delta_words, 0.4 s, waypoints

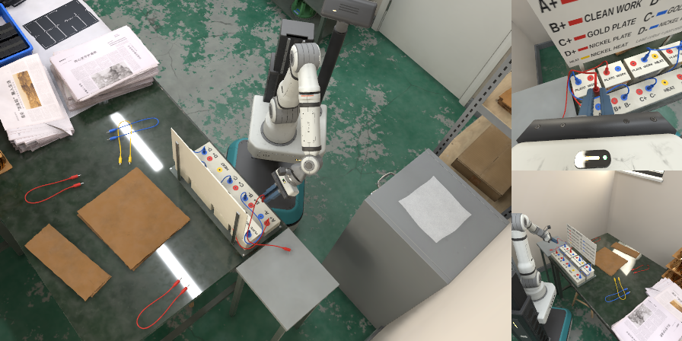R 215 1673 830, -65 70 -29, -41 0 91, 11. Base. Camera 1888, 9 87 49, 99 -10 0

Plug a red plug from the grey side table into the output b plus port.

R left 30 down 90 away 50 cw 1 close 11 B500500500
